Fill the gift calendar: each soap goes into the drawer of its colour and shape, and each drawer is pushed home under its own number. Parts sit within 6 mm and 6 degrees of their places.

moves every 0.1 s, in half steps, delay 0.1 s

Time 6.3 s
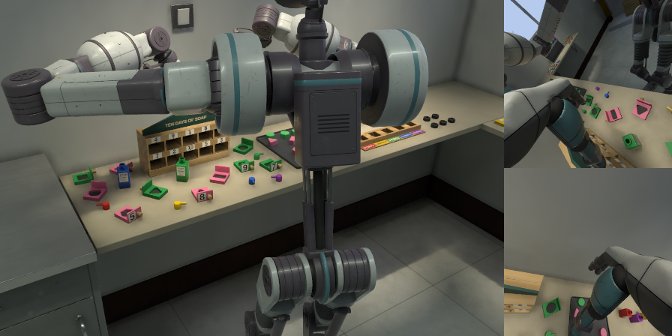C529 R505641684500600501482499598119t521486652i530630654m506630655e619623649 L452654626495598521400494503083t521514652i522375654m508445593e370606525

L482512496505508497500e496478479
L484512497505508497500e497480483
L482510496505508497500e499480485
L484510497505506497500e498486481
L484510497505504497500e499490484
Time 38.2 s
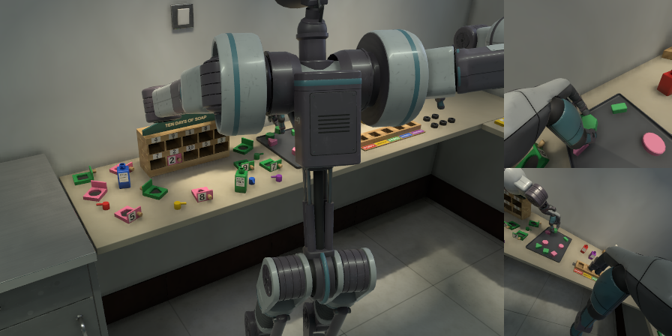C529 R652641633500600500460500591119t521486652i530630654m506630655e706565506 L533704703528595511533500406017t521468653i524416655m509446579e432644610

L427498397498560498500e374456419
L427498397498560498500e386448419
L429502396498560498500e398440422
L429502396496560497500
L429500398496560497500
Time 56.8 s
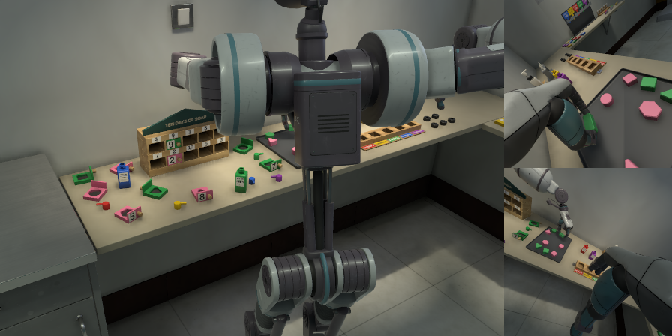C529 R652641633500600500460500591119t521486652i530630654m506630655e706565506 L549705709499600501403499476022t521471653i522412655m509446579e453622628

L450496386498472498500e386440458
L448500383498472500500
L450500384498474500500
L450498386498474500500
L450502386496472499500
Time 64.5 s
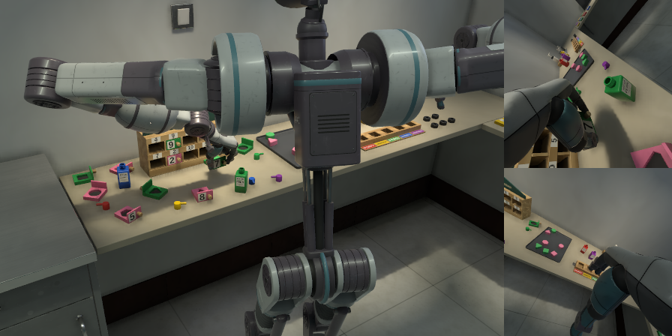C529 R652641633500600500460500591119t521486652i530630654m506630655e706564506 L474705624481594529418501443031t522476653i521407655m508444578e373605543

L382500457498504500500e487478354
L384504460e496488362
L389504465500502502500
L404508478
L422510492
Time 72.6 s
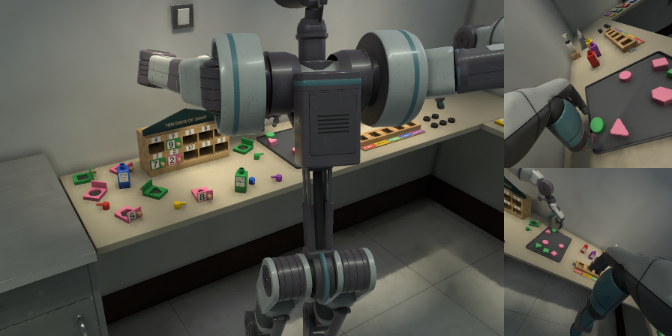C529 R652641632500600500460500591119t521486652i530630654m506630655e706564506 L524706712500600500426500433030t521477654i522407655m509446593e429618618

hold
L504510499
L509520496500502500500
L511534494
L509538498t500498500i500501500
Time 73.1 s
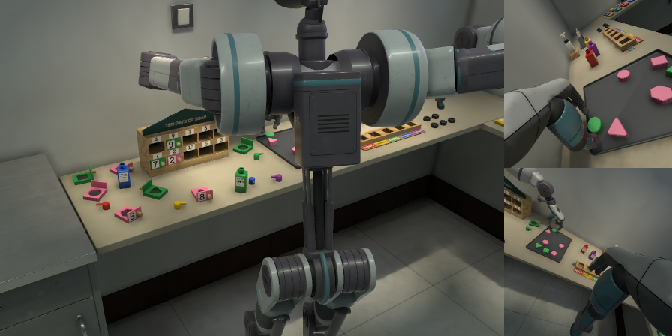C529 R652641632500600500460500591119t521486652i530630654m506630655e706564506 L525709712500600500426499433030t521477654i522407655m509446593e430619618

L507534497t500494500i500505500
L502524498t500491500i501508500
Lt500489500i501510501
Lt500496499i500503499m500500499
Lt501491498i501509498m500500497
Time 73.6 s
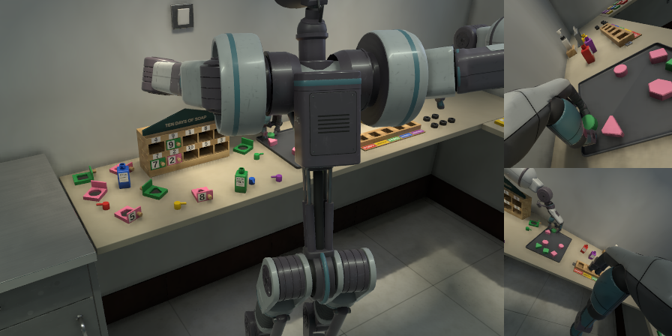C529 R652641633500600500460500591119t521486652i530630654m506630655e706564506 L526716711500600500426500433019t521469654i522414655m509446593e432624618

L500502500500502500500t501485496i502515496m500501496
Lt501483496i502516496m500500496
L500500500t501483496i502517496m500500496
Lt502483496m500500496
Lm500500496
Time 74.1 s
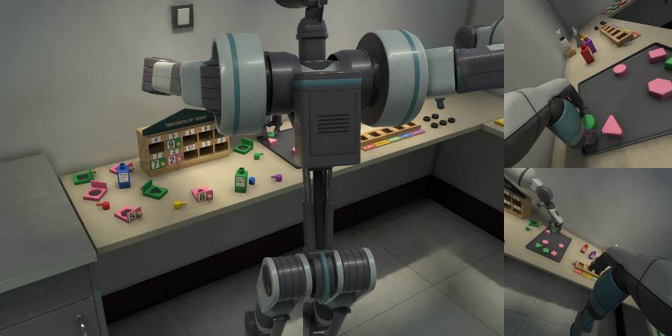C529 R652641633500600500460500591119t521486652i530630654m506630655e706564506 L526716711500600500425500434017t521468653i523415654m509446587e432624618

L500496500m500500496
L498484500e494484501
L496468497500496500500m500500496e488474500
L486456489500480500500e471462492
L476456477500464500500e457466481
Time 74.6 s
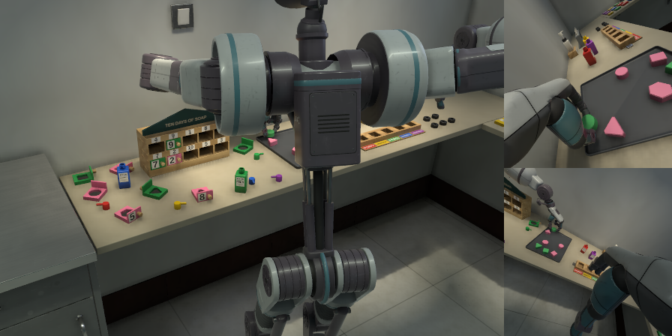C529 R652641633500600500460500591119t521486652i530630654m506630655e706564506 L525711711500600500427500432017t521468653i523415654m509446582e431621618

L470466469500448500500m500499498e452502468
L468480467500440500500e457532463
L466492468500434500500e468538467
L463494470500430500500e477530475
L464496468500428502500e488528481
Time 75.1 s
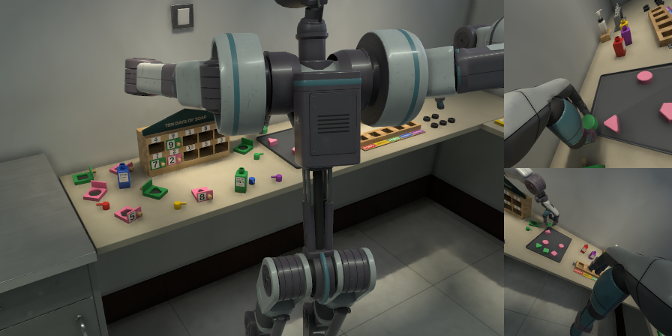C529 R652641632500600500460500591119t521486652i530630654m506630655e706564506 L517705703501600500469500405018t521468653i523415654m509445579e420622610

L462500466500428502500e496530489
L464498466500428502500e503526495
L463502464500428502500e510526500
L463500464499428504500e518524504
L464504464497430504500e522526504
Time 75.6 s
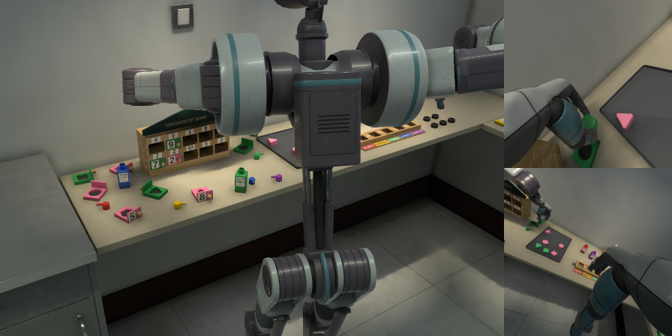C529 R652641632500600500460500591119t521486652i530630654m506630655e706565506 L507704694501600501533500406018t521468653i523415654m509445579e418629607

L464506464497434504500e519518506
L463510464497442504500e513508507
L469512471497462504500e504504501
L481514482
L492512490498496502500
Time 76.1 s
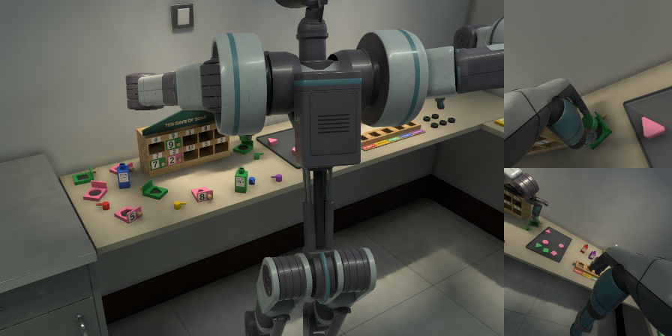C529 R652641633500600500460500591119t521486652i530630654m506630655e706564506 L498705686501600501572500431018t521468653i523415654m509445579e420633607

hold
hold
L500500500
hold
hold
L500512500
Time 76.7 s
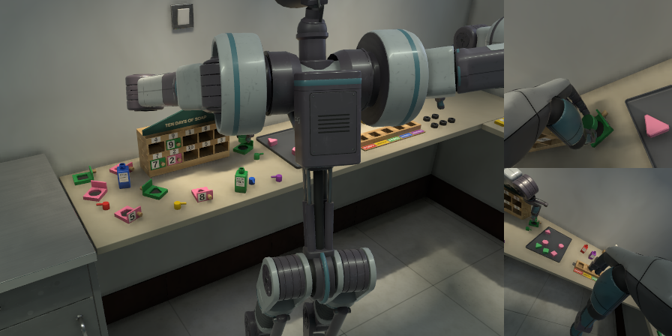C529 R652641633500600500460500591119t521486652i530630654m506630655e706564506 L497707685500600500573500432018t521468653i523415654m509445579e420634606

L502526500498500502500
L502532498
L502530500t502487497i502513497
L502524500t501496499i501504499
L502518500t500501500i500499500
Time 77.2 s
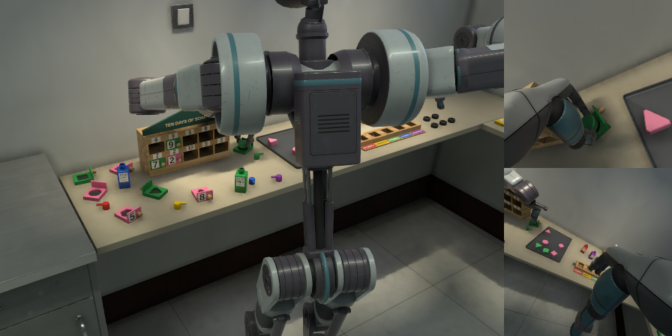C529 R652641633500600500460500591119t521486652i530630654m506630655e706564506 L497713685499600499573500432018t521468653i523415654m509445579e422637606

hold
Lt500501500i500499500
hold
Lt500503500i500497500
Lt500506500i499495500m500501504
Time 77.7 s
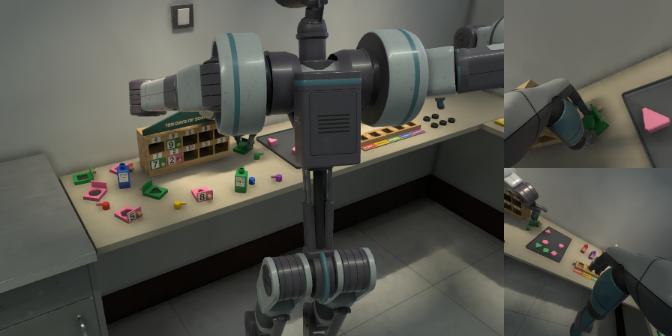C529 R652641632500600500460500591119t521486652i530630654m506630655e706564506 L498714685499600499573500432021t521471653i523413654m509445579e422638606

Li499494500m500500507
Lt500503500i499497500m500500507
L500486500m500500508e497486505
L500470500t500501500m500500507
L503464507494496507500t500504500i499496500
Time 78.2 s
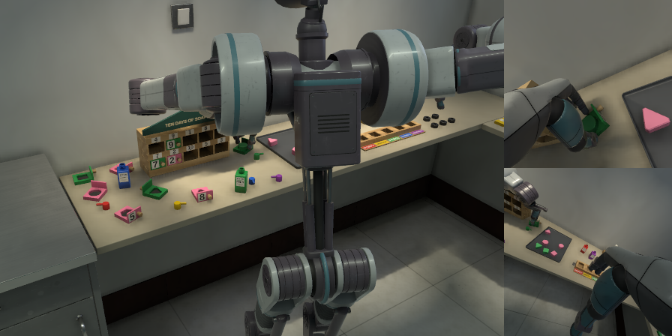C529 R652641633500600500460500591119t521486652i530630654m506630655e706564506 L498713685499600499573500432029t521476653i522408654m509446588e422637606

L506474511485490513500t500508500i499493500
L515486526475484521500t501510500i500491500m500500501
L523494537468478526500t500507500m500500501
L527500536469480524500e611478566
L521500529476484518500e589464553
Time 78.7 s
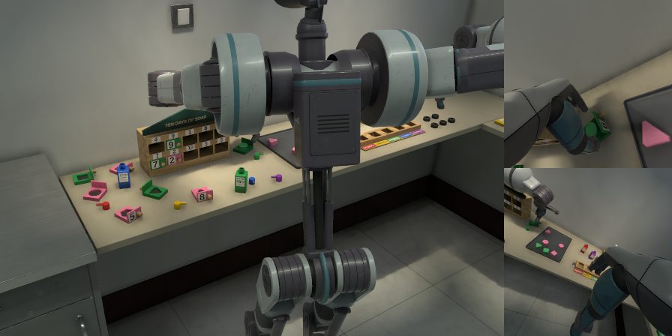C529 R652641632500600500460500591119t521486652i530630654m506630655e706564506 L500708690486597480581500442043t521485653i521399655m509445592e436634616

L509498518488492510500e551470531
L501498506
hold
hold
hold
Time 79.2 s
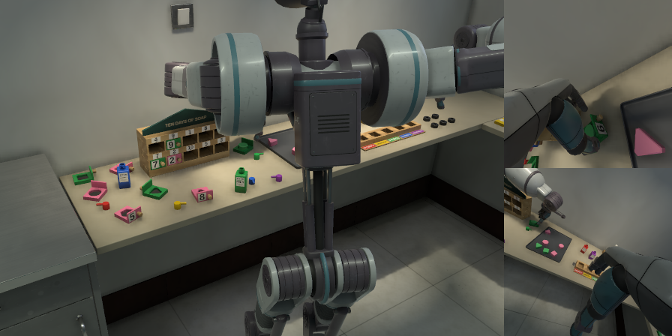C529 R652641632500600500460500591119t521486652i530630654m506630655e706564506 L501708693482594471584500446044t521486653i522398655m509445593e448629624

hold
hold
hold
hold
L502512500e505498503
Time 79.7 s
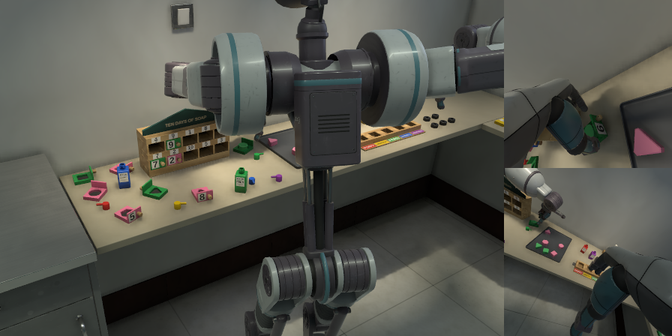C529 R652641633500600500460500591119t521486652i530630654m506630655e706564506 L502708693482594471584500446044t521486653i522398655m509445593e448629624

L502524500500498500500e509496506
L502536500e515494507
L500540500t500496500i500502500e513502505
L500534500t500493500i500505500
L500526498500500500500t500489500i500509500
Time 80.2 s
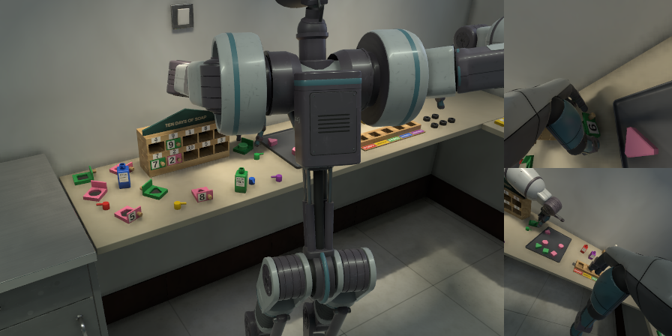C529 R652641633500600500460500591119t521486652i530630654m506630655e706564506 L502715693482594471585500447042t521484653i522399655m509445593e450628625

L500510502t500489500i500510500
Lt500499500i500502500
Lt501490498i501511498m500500498
Lt502479496i503521496m500501496
Lt503473494i504527494
Lm500500496
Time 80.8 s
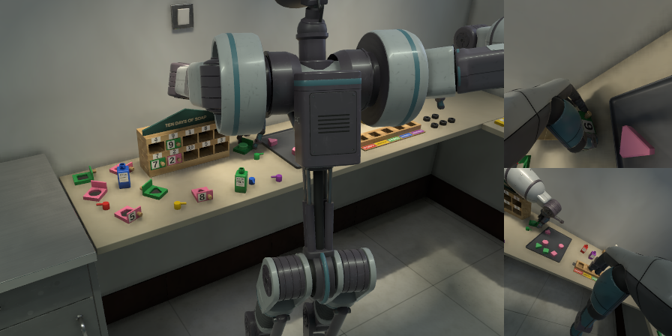C529 R652641632500600500460500591119t521486652i530630654m506630655e706564506 L502718693481594471585500447031t521477653i521406654m509445591e451630625

Lt503471494i504528494m500500496
Lm500500496
Lm500500496
hold
L500498500m500500496
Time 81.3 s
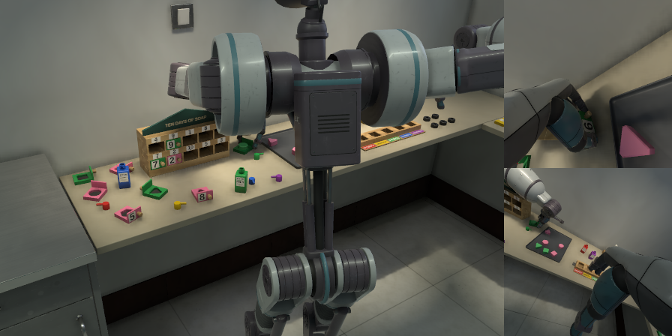C529 R652641632500600500460500591119t521486652i530630654m506630655e706564506 L502718693482594471585500447030t521476653i522406654m509446585e451630625

L500486498
L503472495500502500500m500500496
L510456482500508500500
L519448465500520500500m500499498e474448505
L526450452500540500500e466424507
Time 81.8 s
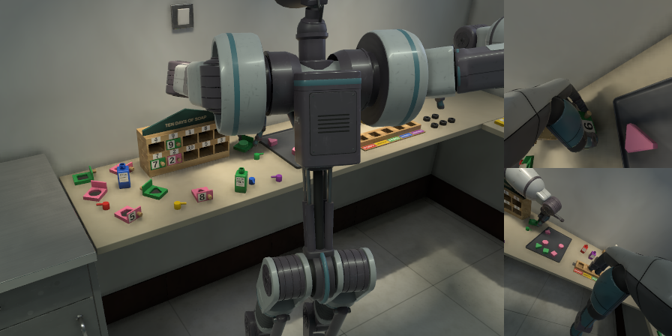C529 R652641633500600500460500591119t521486652i530630654m506630655e706564506 L503713691481594472583500445030t521476653i521406654m509446580e449628624

L529456447498558500500e457428499
L530468441498566500500e453448490
L530470441498566500500e451456488
L531480439498566500500e454462486
L529488439498566500500
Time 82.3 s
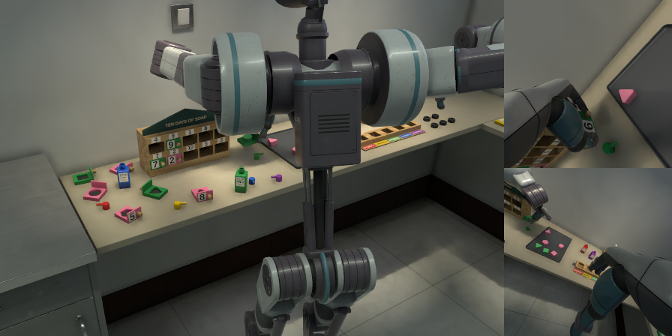C529 R652641632500600500460500591119t521486652i530630654m506630655e706564506 L510702678469594485547501412030t521476653i521406654m509445579e438612624

L522488441498562498500e448484473
L510492443498556498500
L493490445498556498500
L476486448498560500500e418462451
L461482449498564498500e403452433
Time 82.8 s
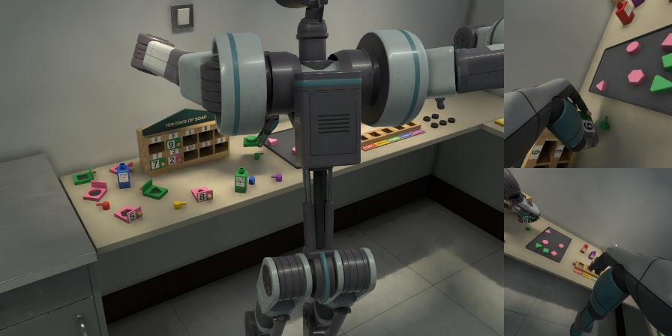C529 R652641633500600500460500591119t521486652i530630654m506630655e706564506 L514699664465594503494501400030t521476653i521406654m509445579e424606617

L451480451498566498500e394448417
L444480456498568498500e393448405
L441480459498568498500e398444398
L438480463498566498500e408448391
L437478467498560498500e415464387
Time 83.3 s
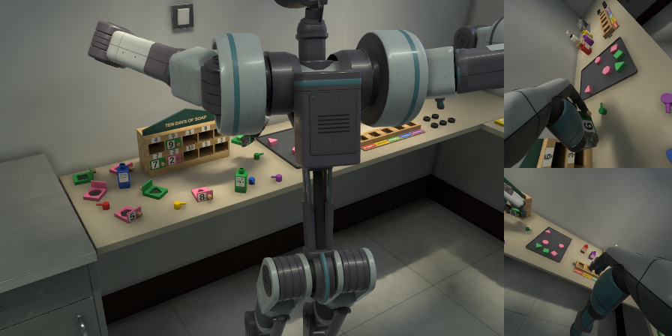C529 R652641632500600500460500591119t521486652i530630654m506630655e706565506 L503694652472594522438500421030t521476653i521406654m509445579e399593596

L438486475498544498500e429488396
L442496486498526498500e451502419
L456502505e472510449
L474510515498502500500e488512479
L489512512t501472494m500499500e498510498
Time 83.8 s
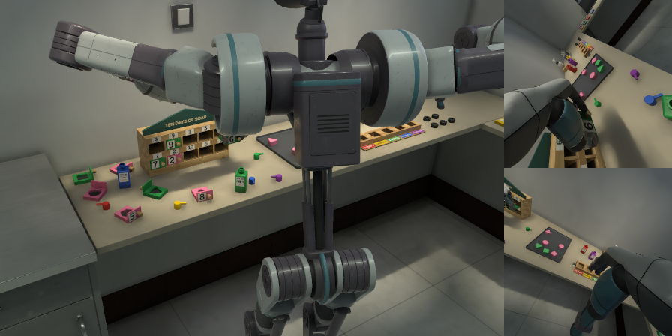C529 R652641632500600500460500591119t521486652i530630654m506630655e706564506 L488691647482594530415501447030t521476653i521406654m509445579e383590573

Le500502500
L500500502
hold
hold
hold
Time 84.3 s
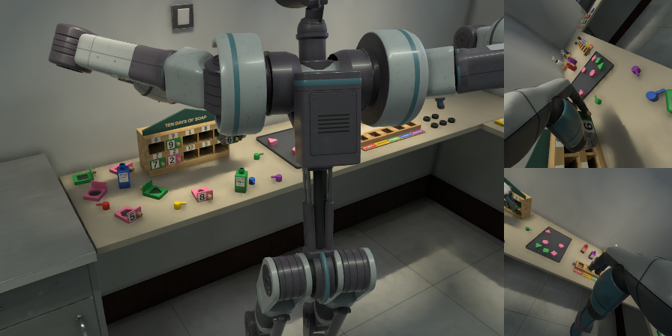C529 R652641632500600500460500591119t521486652i530630654m506630655e706564506 L487692649482594529416500447031t520476653i521406654m509444579e383590573

L495500505503502505500
L490500508509504508500
L486500518
L483502525
L478504536
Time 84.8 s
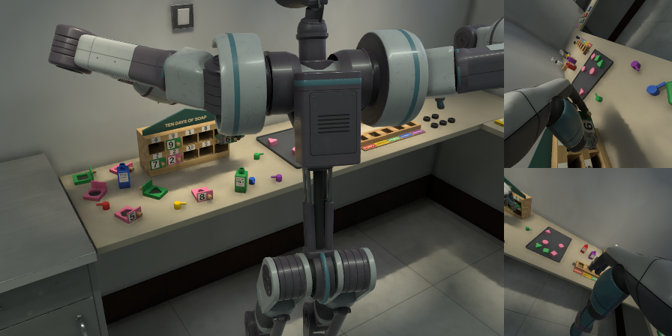C529 R652641633500600500460500591119t521486652i530630654m506630655e706564506 L485692650479592533415499448031t520476653i521406654m509444579e383591572

L476506540
L476506538
L482504529
L489502516
L494500507
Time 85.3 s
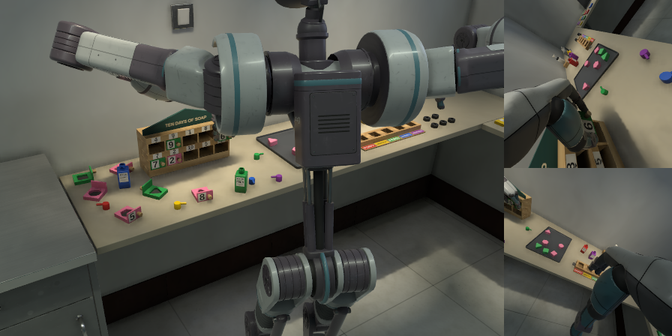C529 R652641633500600500460500591119t521486652i530630654m506630655e706564506 L480694659479592533415499448031t521476653i522406654m509444579e384589574

hold
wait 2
L498500502t501486498i502515498
L497500504t499500500i500501500
L499502504t500501500i500499500
hold
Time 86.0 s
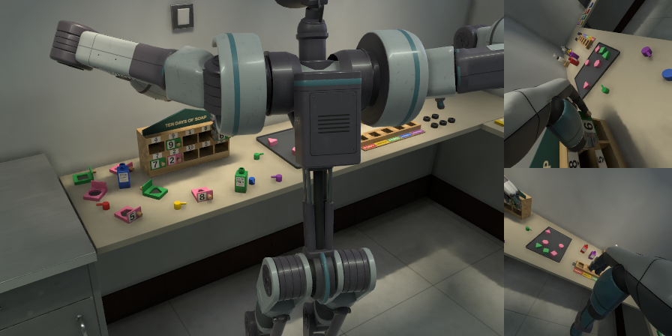C529 R652641632500600500460500591119t521486652i530630654m506630655e706564506 L480693660479592533415499448032t521477653i522406654m509444579e384589574

L502502498t500501500i500499500
L505500495
L511502486502502500500t500505500i500496500m500500501
L517502479504506503500t501507500i500494500m500501506
L522502482505506503500t501506500i500495500m500500507
